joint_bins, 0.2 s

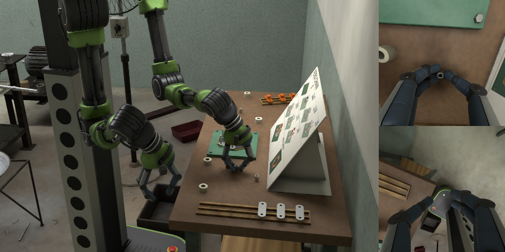R joints 43 -6 128 43 -110 116, 360 -386 97, 0 0 -100, -77 -64 0, 33, tips 0 -26 145, 12 24 146, -12 24 146. L joints -41 12 94 -29 -78 -132, 492 -68 20, -1 0 -100, 99 13 -1, 6, tips 0 13 145, 12 -11 147, -12 -11 147. Torso joints 656. Base. Camera 825 -1350 820, -32 84 -44, 94 35 -3

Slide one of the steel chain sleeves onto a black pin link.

128 128 128 128 128 128 65 128 128 128 128 128 128 128 128 128 128 128 128 128 128 128 0 128 125 128 128 131 128 128 132 128 128 128 128 128
